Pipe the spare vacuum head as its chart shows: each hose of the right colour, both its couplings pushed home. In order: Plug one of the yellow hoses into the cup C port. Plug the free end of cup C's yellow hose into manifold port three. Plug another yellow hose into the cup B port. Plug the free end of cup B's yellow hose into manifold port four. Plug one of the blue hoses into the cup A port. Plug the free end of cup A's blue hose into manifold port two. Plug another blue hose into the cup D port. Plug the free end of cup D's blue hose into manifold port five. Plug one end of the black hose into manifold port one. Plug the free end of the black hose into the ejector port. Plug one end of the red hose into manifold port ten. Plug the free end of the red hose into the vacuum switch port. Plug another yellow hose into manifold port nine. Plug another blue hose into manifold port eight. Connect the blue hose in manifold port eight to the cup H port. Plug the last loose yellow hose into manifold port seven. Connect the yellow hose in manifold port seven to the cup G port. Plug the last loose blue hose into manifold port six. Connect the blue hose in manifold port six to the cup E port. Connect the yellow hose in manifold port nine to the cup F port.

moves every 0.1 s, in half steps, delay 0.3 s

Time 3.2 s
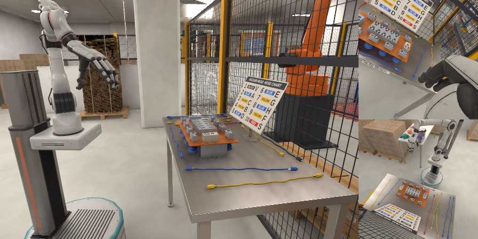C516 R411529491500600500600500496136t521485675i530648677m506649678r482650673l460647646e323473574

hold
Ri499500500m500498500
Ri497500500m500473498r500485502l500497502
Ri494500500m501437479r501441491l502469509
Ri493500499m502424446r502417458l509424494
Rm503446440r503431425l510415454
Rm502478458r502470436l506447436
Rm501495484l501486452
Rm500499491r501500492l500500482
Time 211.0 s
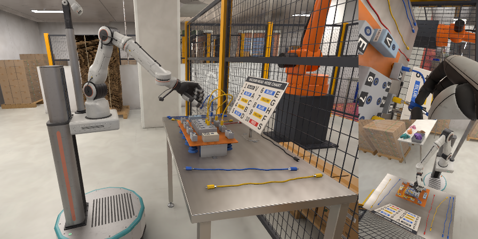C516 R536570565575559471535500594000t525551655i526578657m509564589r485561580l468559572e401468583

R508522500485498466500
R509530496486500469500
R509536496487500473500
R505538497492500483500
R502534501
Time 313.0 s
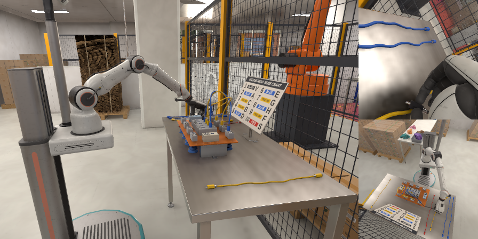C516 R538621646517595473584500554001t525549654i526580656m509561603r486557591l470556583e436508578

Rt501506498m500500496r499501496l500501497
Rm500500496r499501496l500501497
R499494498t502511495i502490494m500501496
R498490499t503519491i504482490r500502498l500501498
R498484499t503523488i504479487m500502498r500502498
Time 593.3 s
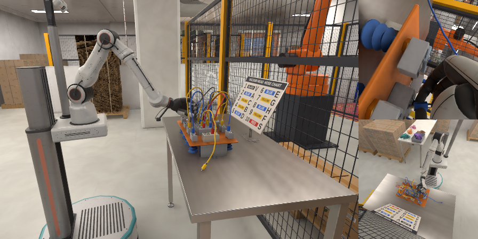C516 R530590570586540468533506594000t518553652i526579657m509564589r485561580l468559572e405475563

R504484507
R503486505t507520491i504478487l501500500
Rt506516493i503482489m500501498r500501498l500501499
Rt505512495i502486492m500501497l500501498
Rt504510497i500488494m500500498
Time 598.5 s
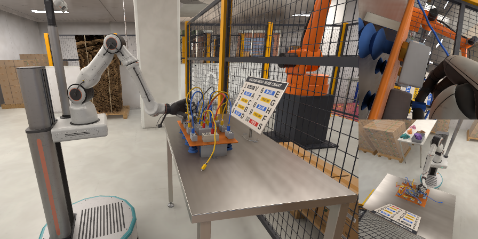C516 R530588571590528466540480589000t522551654i526579658m509564589r486561579l468559572e413481564

R501506498t504513495i502487493
R501506498t505515493i503484491
Rt506517492i504482489
R501504498t506520491i504480488
Rt507522490i505478487
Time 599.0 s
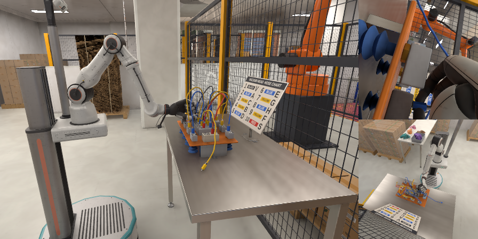C516 R530589570590528466540480589000t521551654i526579657m509564589r486561579l468559572e414481564

Rt507523489i505478486
hold
hold
R497508497
R497512495
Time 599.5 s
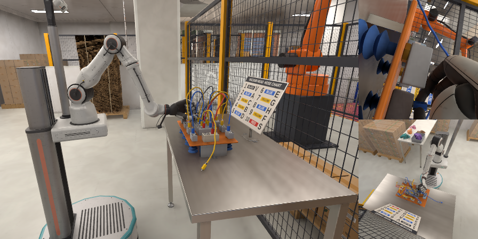C516 R530589570590528466540480589000t521552653i526578657m509564589r486561579l468559572e414481564

R500516494
R504518495
R500520494
R495520494
R497520495
R499520496
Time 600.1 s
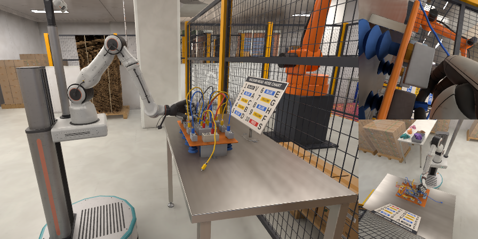C516 R530590570590527466540480590000t519553653i526579657m509564589r486561579l468559572e415482563

hold
hold
hold
R502512492
R507504492
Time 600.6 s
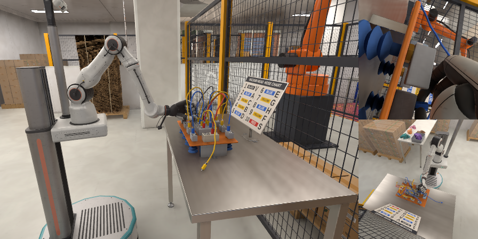C516 R530590570590527466540480589000t519553652i526580657m509564589r486561579l468559572e415482563

R509508492
R509512492
R507516492
R507518490
R502518492
R499520498
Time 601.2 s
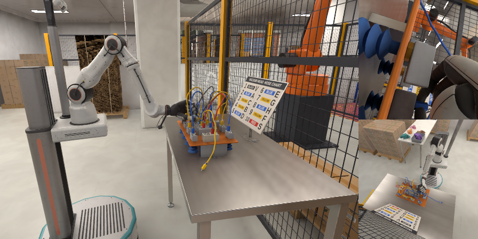C516 R531590570590528466540480589000t519553652i526579657m509564589r486561579l468559572e415482563

hold
R499518496
R500518494
hold
hold
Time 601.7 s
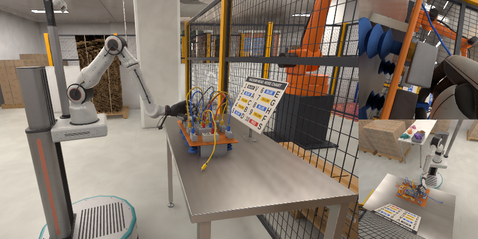C516 R531591570590528466540480589000t518553652i526579657m509564589r486561579l468559572e415483563

R498508493t508518493i504479488r499500499
R494498492t508514495i504483491m500501499
R494498492t506509498i502487494
Rt504506499i497490495
Rt503504499i493492495
Rt504504499i499492496
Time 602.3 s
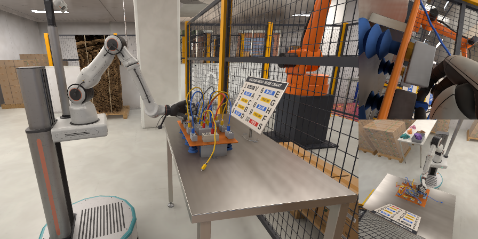C516 R531589570590528466540480589000t522553653i535579658m509564588r485561579l468559572e414481563

Rt503504498i501494497m500499501r500500501l501500501
Rm500499503r500499502l501499502
Rt503504499i501495498m500499504r500499503l502499503
R499498498m500499505r500499503l501499503
R499494498t502503499m500499504r500499503l501499503
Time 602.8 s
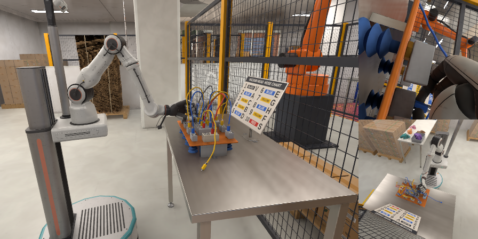C516 R530590569590528466540480589000t522550654i526580658m509564588r485561580l468559572e414482563

R501488498m500499504r500499503l501499503
R501486498m500499503r500499503l501499503
R498488499i501496498m500500503
Rr500499502
Rm500500502l501500501
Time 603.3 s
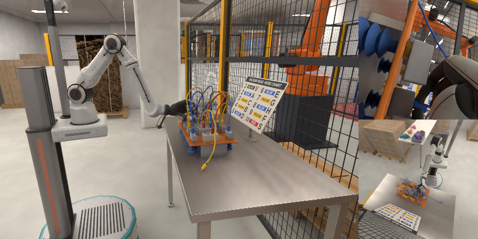C516 R531589569590528466540480589000t523550655i526580658m509562595r485559585l469557577e413481563

Ri500496498
Rr500500501l501500501
Rt501503499m500500501
hold
Rt501506498i501494497
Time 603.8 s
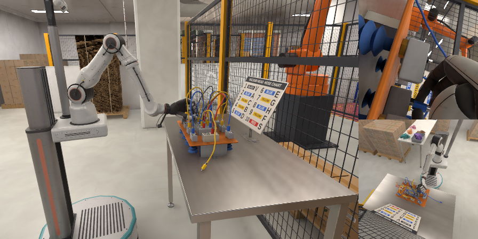C516 R530588569590528466540480589000t523549655i526580658m509562598r486558587l470557579e413480563

Rt501510496i502491495m500500499r500500499l500500499
Rt501514494i502487493m500500496r500501496l500501497
Rl501501497
Rm500500496r500501496l501501497
Rm500500496r500501496l501501497
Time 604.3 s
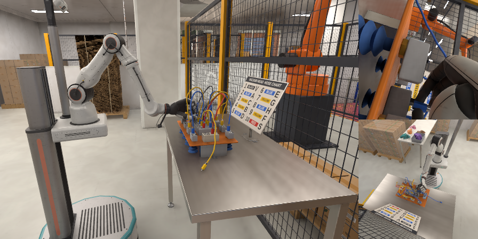C516 R530588569590528466540480589000t522550654i526580658m509562598r486559587l469557579e413480563

Rm500501496l500501497
Rm500501497r500501497
hold
Rt502512495m500501498r499501498l500501499
hold
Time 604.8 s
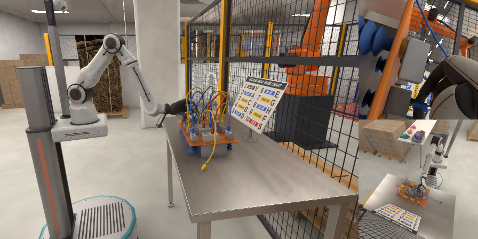C516 R530588569590528466540480589000t521551654i526579658m509562591r486560581l469558574e413480563

hold
hold
hold
hold
hold
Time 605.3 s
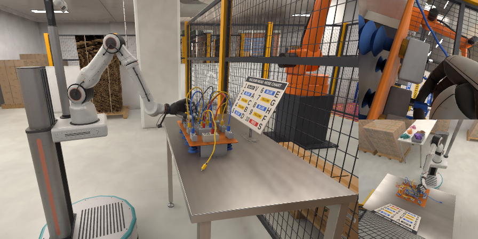C516 R530588569590528466540480589000t521551654i526579658m509564589r485561579l469560572e413480563

R496494501
R493490504
R493492504
hold
hold
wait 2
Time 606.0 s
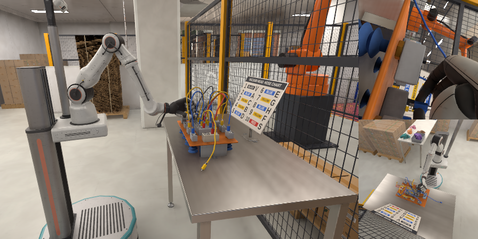C516 R530587570590528466540480589000t520551654i526579658m509564589r485561579l469560572e412479563

hold
R498486499
R498474499
R496468499t502513494i503486493
R496470499t502512495i503488494
R498482499t502512495
R498492499t503514493i502486492
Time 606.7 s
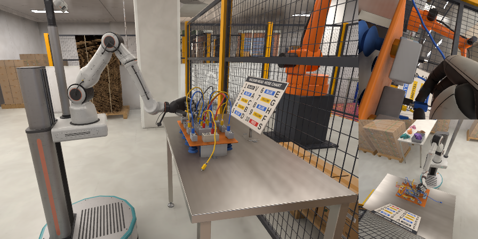C516 R530585570590528466540480589000t520551654i526579658m509564589r485561579l469560572e410478564

Rt504516493i502484491
Rt503512495i501487493m500501499r500501499l500500499
Rt503511496i500488494m500501500
Ri499489494l501500500
Ri501488493
